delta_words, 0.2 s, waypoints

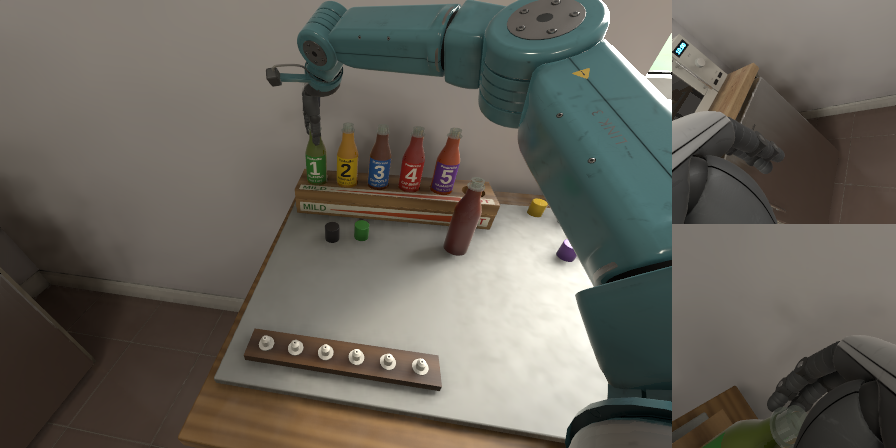R -46 249 623, -1 100 5, -16 -5 99, 34, tips 15 23 124, 24 71 125, 6 72 125. L -486 124 -90, 0 100 0, 58 0 -81, 96, tips 15 12 123, 21 -106 124, 4 -106 125. Base. Head -36 39. Camera 447, 0 63 78, 100 0 0

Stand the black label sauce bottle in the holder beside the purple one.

R up 1 tipaway 0 open 4t500497500i500502500m501501500 L right 0 tipaway 0 B500500500
